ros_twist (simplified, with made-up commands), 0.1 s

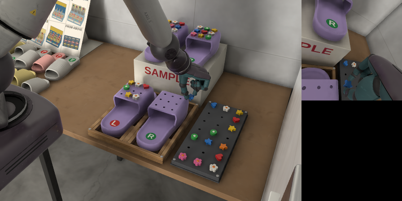R 527 -262 99, 3 -1 -100, 87 -49 3, 8, tips 15 30 125, 16 62 126, 7 43 69, -10 41 61, -21 40 56. Base. Camera -233 -516 656, 71 37 -59, 46 -89 0

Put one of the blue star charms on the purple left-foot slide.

twist: {linear: {x: -0.039, y: 0.230, z: 0.037}, angular: {x: 0.01, y: -0.01, z: -0.63}}
gripper: {position: 0.000}
thumb: {thumb_x: 0.000, thumb_y: 0.000, thumb_z: 0.000}
index: {index_x: 0.000, index_y: 0.000, index_z: 0.000}
middle: {middle_x: 0.000, middle_y: 0.000, middle_z: 0.000}
ring: {ring_x: 0.000, ring_y: 0.000, ring_z: 0.000}
little: {little_x: 0.000, little_y: 0.000, little_z: 0.000}
cmd_vel: {linear: {x: 0.000, y: 0.000}, angular: {z: 0.00}}
